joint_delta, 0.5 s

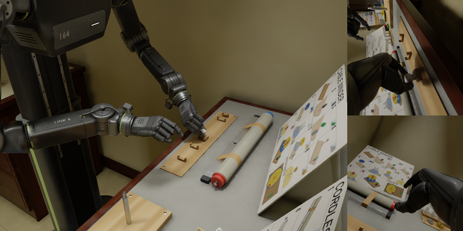R joints -6 24 -52 111 -71 -39 101, 405 -1 133, 63 39 -68, 74 -4 67, 26, tips 12 13 104, 12 66 105, 5 37 62, -8 34 55, -18 33 50. L joints -20 35 -23 109 17 -18 -56, 400 193 35, 71 22 -67, -30 95 0, 8, tips 13 -24 104, 13 -53 105, 5 -37 60, -8 -34 53, -17 -33 48. Torso joints 832. Base. Camera 792 -622 639, -45 73 -51, 86 50 -4

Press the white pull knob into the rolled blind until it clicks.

R500500500497496501504501t500499501i500500500m500500500l500500500 L530514509531534449497492t501486496i502512496m500500495r500500497l500500497 T501 B500500500
